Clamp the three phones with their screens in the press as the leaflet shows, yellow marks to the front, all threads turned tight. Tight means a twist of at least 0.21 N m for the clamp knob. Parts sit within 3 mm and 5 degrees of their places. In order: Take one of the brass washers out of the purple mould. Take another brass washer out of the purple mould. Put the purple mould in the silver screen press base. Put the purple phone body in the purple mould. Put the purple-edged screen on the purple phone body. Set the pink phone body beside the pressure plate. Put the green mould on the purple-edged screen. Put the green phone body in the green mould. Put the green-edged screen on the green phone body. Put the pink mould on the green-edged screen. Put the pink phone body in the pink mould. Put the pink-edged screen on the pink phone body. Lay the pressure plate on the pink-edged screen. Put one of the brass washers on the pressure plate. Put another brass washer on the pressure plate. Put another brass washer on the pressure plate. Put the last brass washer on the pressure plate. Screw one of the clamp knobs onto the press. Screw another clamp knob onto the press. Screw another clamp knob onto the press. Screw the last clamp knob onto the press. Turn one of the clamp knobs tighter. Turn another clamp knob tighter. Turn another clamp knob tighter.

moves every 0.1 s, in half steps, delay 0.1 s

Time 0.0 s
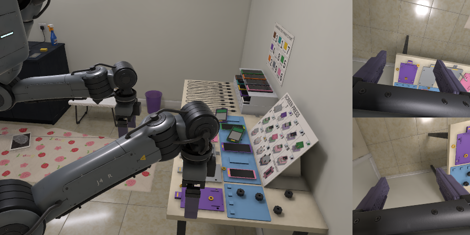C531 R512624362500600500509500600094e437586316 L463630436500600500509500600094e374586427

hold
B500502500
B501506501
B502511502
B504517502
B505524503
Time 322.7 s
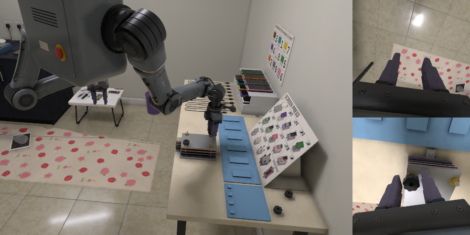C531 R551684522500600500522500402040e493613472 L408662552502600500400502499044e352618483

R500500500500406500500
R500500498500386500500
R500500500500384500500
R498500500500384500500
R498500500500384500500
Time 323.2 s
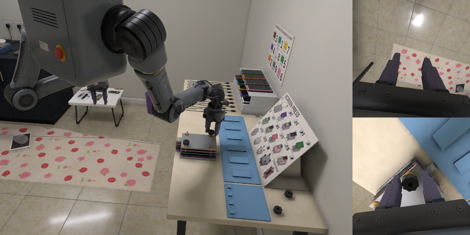C531 R551684522500600499591499458040e495619461 L408662552502600500400502499044e352618483

R498502498500386502500
R500500500502386502500
R502500500502384502500
R500500500500386500500
R500500500500386500500
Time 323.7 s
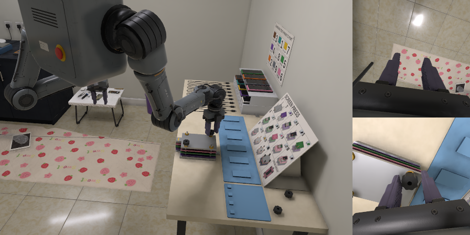C531 R551685522500600499578501563040e496622453 L408662552502600500400502499044e352618483

R500500500502386502500
R500500500502386502500
R500500500500384500500
R500500500500384500500
R500500500500386502500
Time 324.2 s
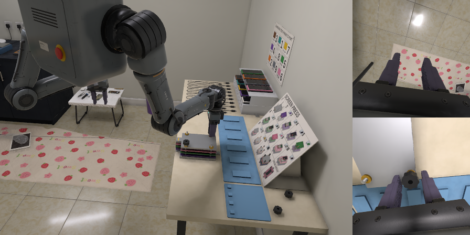C531 R550685522501600499479501598040e496622450 L408662552502600500400502499044e352618483

R500500500500386502500
R500500502500386500500
R500500500502386500500e521492506
R500500500500384502500
R500500498500384502500
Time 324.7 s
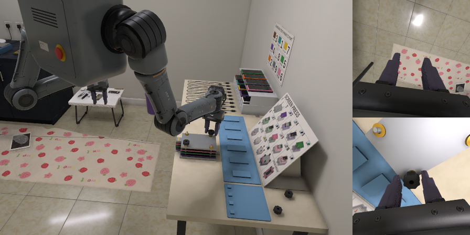C531 R550685522501600500403501526040e501621450 L407662552502600500400502499044e352618483

R500498502500384502500
R498500500500386500500
R500500500500386500500
R500500500500386502500
R502500500500386502500
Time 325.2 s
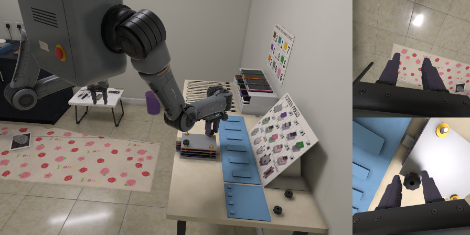C531 R550685522501600500434500425040e511617452 L408662552502600500400502499044e352618483

R500500500500386500500e534482503
R500500498498386500500e514492502
R498500500500386502500e502498502
R498500502500384502500e502498502
R500500500500384500500e502500500
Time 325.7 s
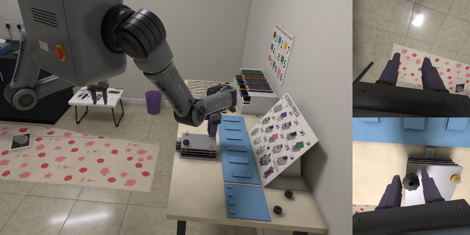C531 R550685522500600500537500407040e516614453 L408662552502600500400502499044e352618483

R500500500500392500500e508496499
R500500500500432500500
hold
hold
hold
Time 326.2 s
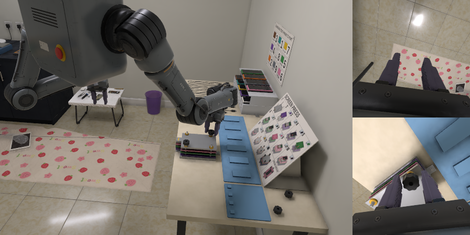C531 R550685522500600500585500447040e518613453 L408662552502600500400502499044e352618483

R500500500500500500482
hold
hold
hold
hold
hold
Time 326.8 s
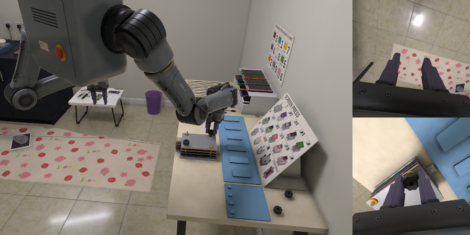C531 R550685522500600500585500447029e518613453 L407662552502600500400502499044e352618483

R502500500500508500500e490506500
R502500500500550500500e462520500
R502500500500594500504
R500500500500612500500
R500500500500616500500
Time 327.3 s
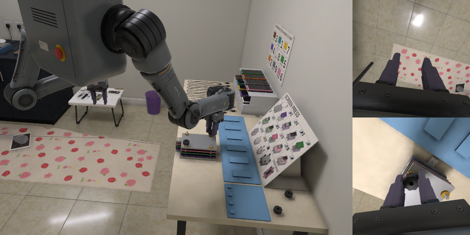C531 R550685522500600500542500409029e509617452 L407662552502600500400502499044e352618483

R500500500500618500500
R500500500500616500500
R500500500500616500500
R500500502500616500500
R500500502500616500500
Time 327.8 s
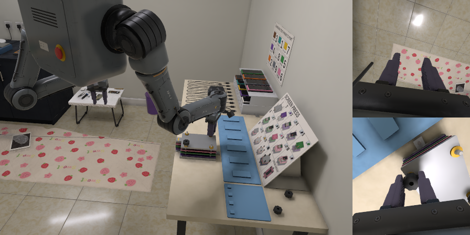C531 R550685522500600499437499422029e500621450 L407662552502600500400502499044e352618483

R502500502500616500500
R502500502500616498500
R502500502500616498500
R501500504502616498500
R503500505502616498500
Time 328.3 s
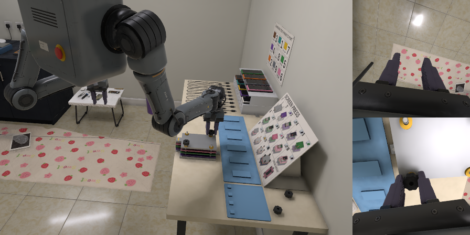C531 R550685522500600499401500510029e497622450 L407662552502600500400502499044e352618483

R503500505502616498500
R504500503500616498500
R506500503500616498500
R506500503500616498500
R506500503500616498500
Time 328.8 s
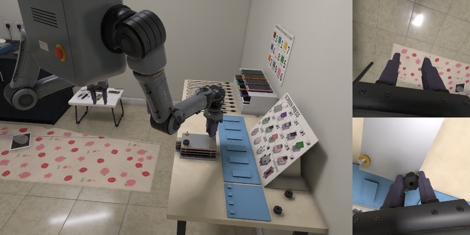C531 R549685522499600499475500597029e495622453 L407662552502600500400502499044e352618483

R506500503500616498500
R506500501500616498500
R506500501500616498500
R506500501498616498500
R506500499498616498500
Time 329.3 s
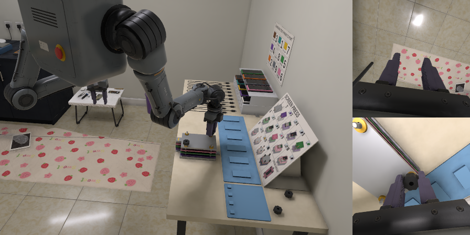C531 R550685522499600500575500566029e495619460 L407662552502600500400502499044e352618483

R504500499500616498500
R504500499500616498500e492484535
R504500499500616500500e497492516
R502500498500616500500e500498502
R502500498498616498500e500500500
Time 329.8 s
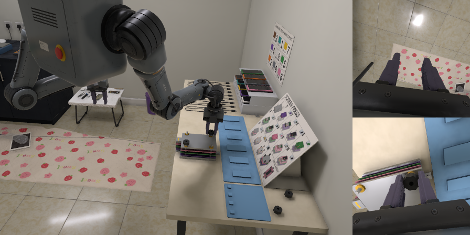C531 R550685522500600500592500462029e493616467 L408662552502600500400502499044e352618483

R502500498498614500500e502498502
R502500498498614500500e501496508
R502500498498608500500e495490517
R500500500500568500500
R500500500
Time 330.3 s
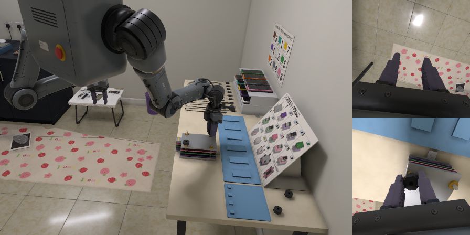C531 R550685522500600500523500403029e492614470 L408662552502600500400502499044e352618483

hold
hold
R500500500498500500511
hold
hold
hold
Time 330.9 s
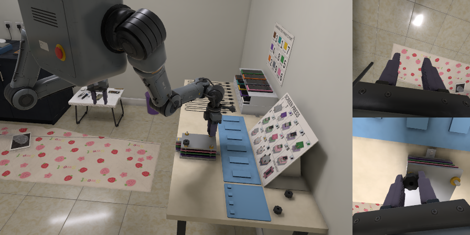C531 R550685522500600500522500402029e493614470 L408662552502600500400502499044e352618483

hold
hold
R502500500500474500500
R502500500500426500500
R500500498500394500500e510526453
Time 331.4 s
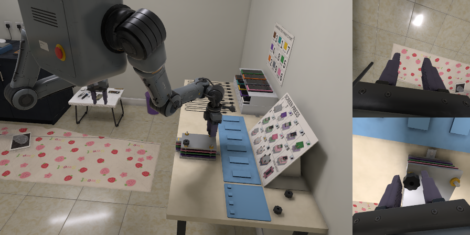C531 R550685522500600499537499407040e494615468 L408662552502600500400502499044e352618483

R498500498500386500500
R498500500502384502500
R500500502502384502500
R500500500500384500500
R500500498500386500500
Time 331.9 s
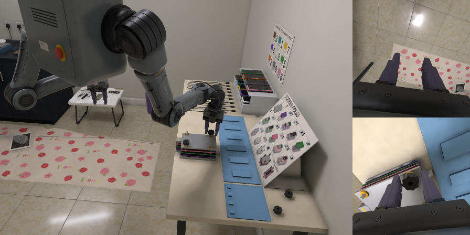C531 R550685522500600499600500491040e495620457 L408662552502600500400502499044e352618483

R500500500502386502500
R500500500502386502500
R500500500502386500500
R500500500500386500500
R500500500500386500500
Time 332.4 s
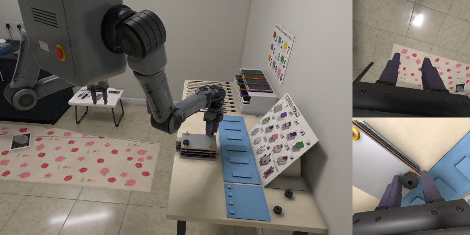C531 R550685522500600500562500578040e495622452 L408662552502600500400502499044e352618483

R502500502500384500500
R500500500500384502500
R500500500500386502500
R500500500500386502500
R500500500500386502500
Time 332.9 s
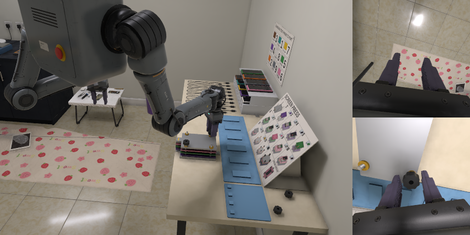C531 R550685522500600499449501586040e497622450 L408662552502600500400502499044e352618483

R500500500502384500500
R500500502502384500500e525490506
R500500500500386502500
R502498500498386502500
R500500500500384500500
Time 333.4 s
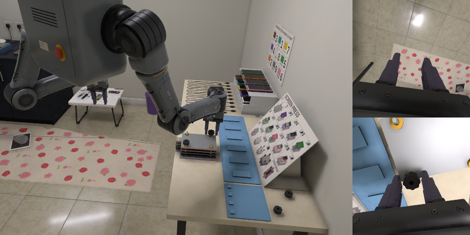C531 R550685522500600500400500493040e504620451 L408662552502600500400502499044e352618483

R500500500500384500500
R500500500500386502500
R502500500500386502500
R500500500500386500500
R500500500500386500500
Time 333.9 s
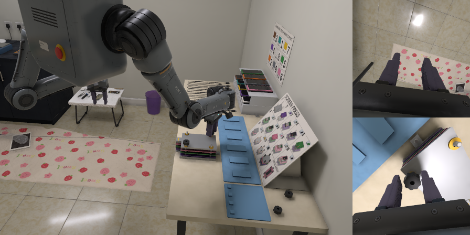C531 R550685522500600500462500408040e516614452 L408662552502600500400502499044e352618483

R500500500500384502500
R500500500498384502500e538476500
R500500500500386500500
R498500500500386502500
R500498498500412502500
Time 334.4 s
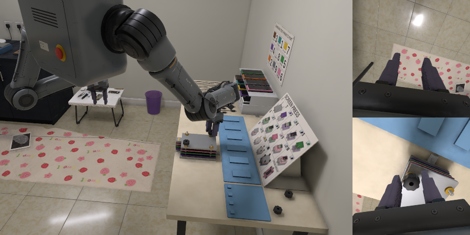C531 R550685522501600500565500424040e527607452 L407662552502600500400502499044e352618483

R502500500500458500500
R498502502500490500500
R498500502
hold
hold
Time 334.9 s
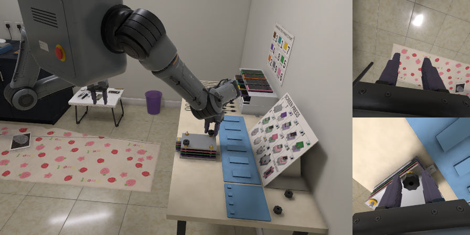C531 R550685522500600499585500447040e529606452 L408662552502600500400502499044e352618483

R500500500500500500482
R500500500
hold
hold
hold
hold
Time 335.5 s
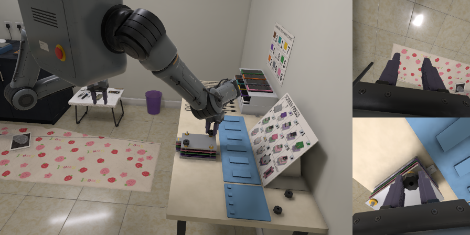C531 R550685522500600499585500447029e529606452 L408662552502600500400502499044e352618483

R502500498500508500500
R502500500500550500500e484514499
R502500500500594500504
R502500500500612498500
R500500500500616498500e462524500
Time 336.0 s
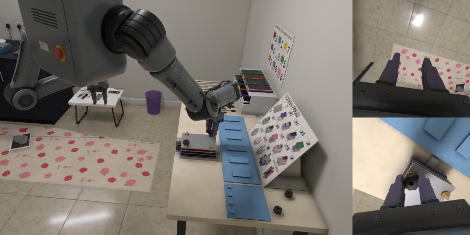C531 R550685522500600500541500409029e524609452 L407662552502600500400502499044e352619483

R500500500500616500500
R500500502500616500500
R500500502500616498500e449528500
R502500502500616498500
R502500502500616500500
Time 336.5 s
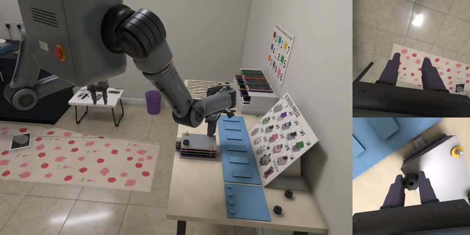C531 R550685522500600499437500422029e512616452 L407662552502600500400502499044e352618483

R502500502500614500500
R502500502500616500500
R502500502502616500500
R502500502502616498500
R504500503500616498500
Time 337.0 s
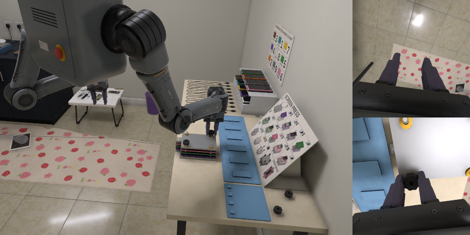C531 R550685522500600499402500521029e501621450 L407662552502600500400502499044e352618483

R504500503500616500500
R504500503500616498500
R504500503500614498500
R504500503500614498500
R506500503500616498500
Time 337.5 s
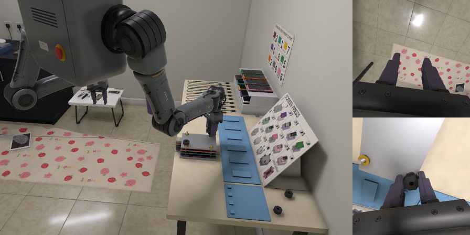C531 R549685522499600499475500597029e496622450 L407662552502600500400502499044e352618483

R506500501500616498500
R506500501500614498500
R506500501500614498500
R506500501498616498500
R504500501498616498500
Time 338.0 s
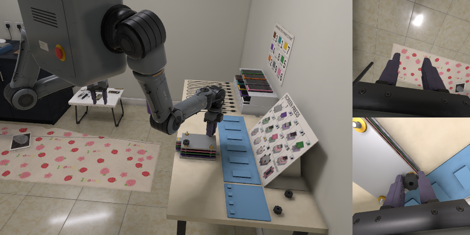C531 R550685522499600500575501566029e495622453 L407662552502600500400502499044e352618483

R504500499498614498500
R504500499498614498500
R504500499500616498500e500490524
R504500499500616498500
R502500498500614498500
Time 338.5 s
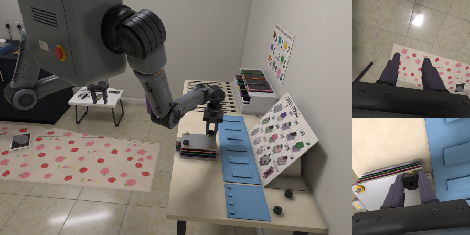C531 R550685522500600500593500462029e494619460 L407662552502600500400502499044e352618483

R502500498500614498500
R502500500500616500500e493480543
R502500500500608500500
R502500500500566500500
hold
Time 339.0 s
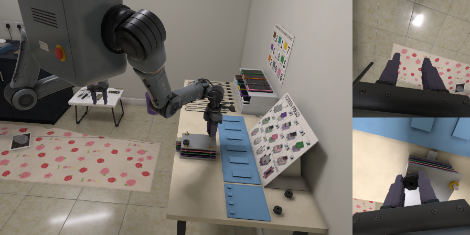C531 R550685522500600500523500403029e492614470 L408662552502600500400502499044e352618483

R500500500500502500500
hold
R500500500500498500513
hold
hold
hold
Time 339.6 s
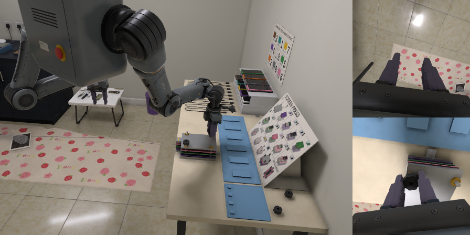C531 R550685522500600500523500403029e492614470 L408662552502600500400502499044e352618483

hold
hold
R500498500500498500500
R502490500500484500500e510506485
R502480500500468500500e522514467
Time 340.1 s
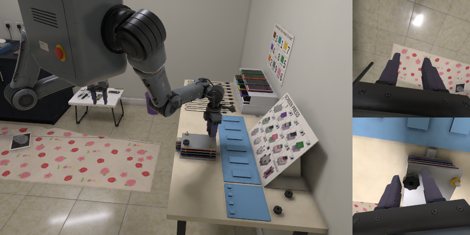C531 R550684522500600500528500404042e493615469 L408662552502600500400502499044e352618483

R500472498500454500500e529516458
R498468500500444500500e531512460
R498472502500450500500e526508468
R500480500500462502500
R500490500500480502500
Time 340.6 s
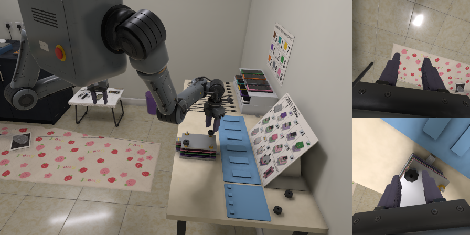C531 R550677522500600499566499425042e500618460 L408662552502600500400502499044e352618483

R500496500500494500500
hold
hold
R514500478500484500504
R526502454500464500500
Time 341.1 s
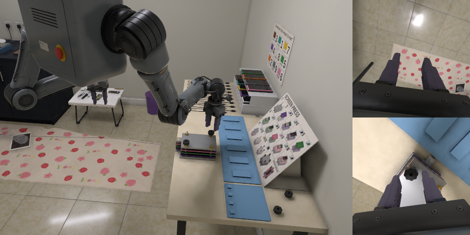C531 R551677521500600499571499430042e501618458 L407662552502600500400502499044e352618483

R538504427500448500500
R544506414502436502500
R549506409500428500500
R550506407500428500500
R550506405500428500500
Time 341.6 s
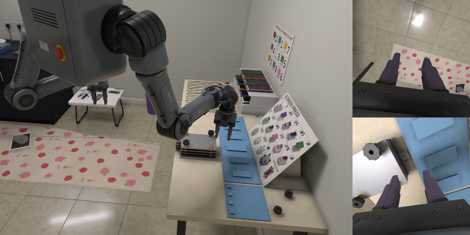C531 R563678498500600500599500483046e500624441 L408662552502600500400502499044e352618483

R550506405500428500500
R550504407500428500500
R550504407500428500500
R550506407500428500500
R548506406500428500500
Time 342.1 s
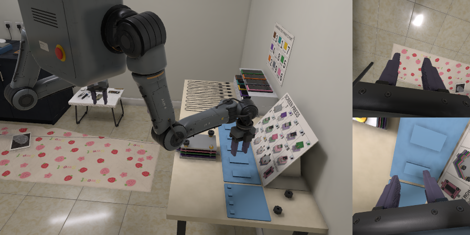C531 R577679472500600500587500550046e497625433 L408662552502600500400502499044e352618483

R548506406500426500500
R550504407500428500500
R552504407498428500500
R550504405498428498500
R550504405500428500500
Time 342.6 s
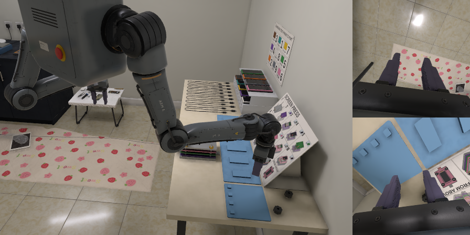C531 R590681445500600500534500594046e501624430 L408662552502600500400502499044e352618483

R550506407500428500500
R549510409500430500500
R544518414500434500500
R532530440500454498500
R518534466500474500500
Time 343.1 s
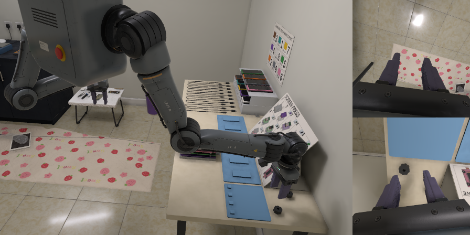C531 R603685423500600500475500597046e513620424 L408662552502600500400502499044e352618483

R504524487498488500500
hold
R500502500
hold
R500504500500504500500
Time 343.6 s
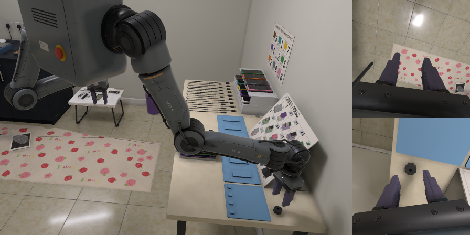C531 R603688421500600499470501595046e514620422 L408662552502600500400502499044e352618483

R500520498500516500500
R502538498500528500500
R502546498500526500500
R502546498500520500500
R502540500500512500500
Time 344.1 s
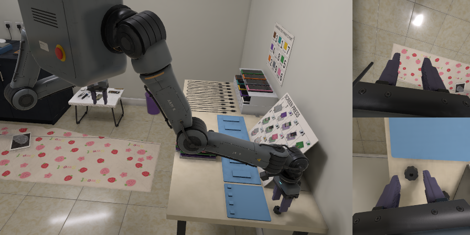C531 R604698420500600499489500599046e517618422 L408662552502600500400502499044e352618483

R502532500
R500524500
R500516500
R500508500
R500502500
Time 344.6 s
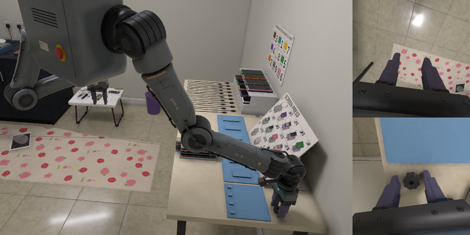C531 R604704420500600499490501600046e519617422 L408662552502600500400502499044e352618483

hold
hold
R500500500500500498476
hold
hold
hold
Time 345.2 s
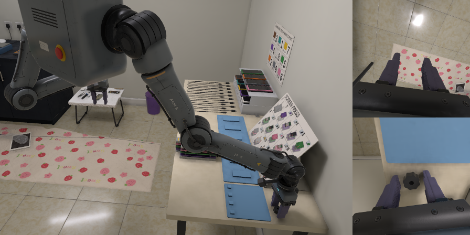C531 R604704420500600500490500600046e519617422 L408662552502600500400502499044e352618483

hold
hold
hold
hold
R500492500500500502504
R500480500
